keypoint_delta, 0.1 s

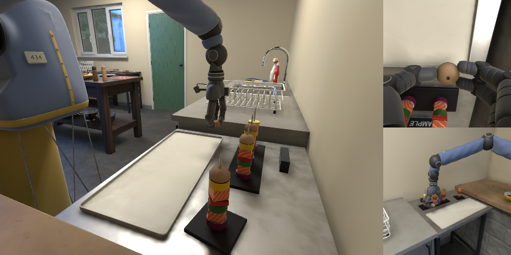R 95 259 749, 3 100 1, 38 -1 93, 31, tips 0 -28 158, 15 25 159, -15 26 159. Camera 340, 0 34 94, 100 -1 0

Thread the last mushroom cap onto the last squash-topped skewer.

R528458487503499513492500485t500503499i500499500m500498499
